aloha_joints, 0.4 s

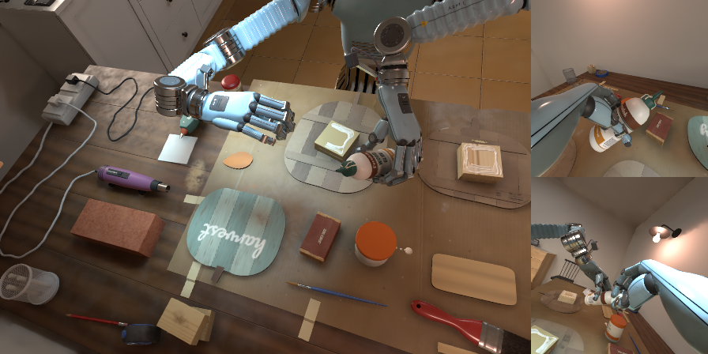R joints 81 60 -25 61 143 -83 -50, 635 -136 241, -16 58 -80, 20 81 55, 7, tips 16 75 126, 26 97 127, 7 100 127, -11 93 122, -28 96 106. L joints 144 59 -108 118 68 -75 150, 643 59 168, 29 -47 -83, -74 -66 11, 57, tips 16 -51 129, 24 -123 128, 6 -124 127, -11 -124 122, -27 -121 106. Torso joints 170. Camera 1020 49 774, -42 -29 -86, -31 94 -16
[2.508, 1.036, -1.889, 2.051, 1.189, -1.308, 2.616, 0.52, 0.016, -0.051, 0.129, 0.024, -0.123, 0.128, 0.006, -0.124, 0.127, -0.011, -0.124, 0.122, -0.027, -0.121, 0.106, 1.411, 1.056, -0.436, 1.056, 2.503, -1.451, -0.879, 0.06, 0.016, 0.075, 0.126, 0.026, 0.097, 0.127, 0.007, 0.100, 0.127, -0.011, 0.093, 0.122, -0.028, 0.096, 0.106, 0.170]

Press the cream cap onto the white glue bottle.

[2.443, 1.119, -1.866, 2.171, 0.914, -1.134, 2.656, 0.39, 0.016, -0.061, 0.128, 0.024, -0.114, 0.127, 0.006, -0.118, 0.126, -0.011, -0.121, 0.122, -0.027, -0.122, 0.106, 1.522, 0.918, -0.376, 0.857, 2.466, -1.442, -0.825, 0.00, 0.018, 0.086, 0.121, 0.024, 0.090, 0.124, 0.006, 0.093, 0.125, -0.011, 0.093, 0.123, -0.028, 0.096, 0.106, 0.170]
